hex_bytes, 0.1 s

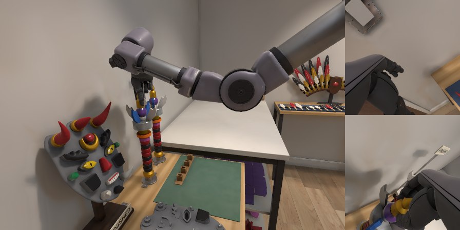R -132 154 671, 0 100 0, -19 0 98, 21, tips 9 27 123, 22 64 125, 5 63 124, -11 40 61, -27 38 56. L -323 218 -52, 0 100 0, 94 0 -34, 96, tips 15 12 123, 26 -105 124, 5 -106 125, -16 -106 122, -40 -102 103. Base. Camera 500, -2 30 95, 100 6 0

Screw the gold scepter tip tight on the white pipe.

7FE7FE805802802820EF78008008008008008008008008008008008008008007F2800800800800800800000800800800800800800800800800800800800800800800800800800
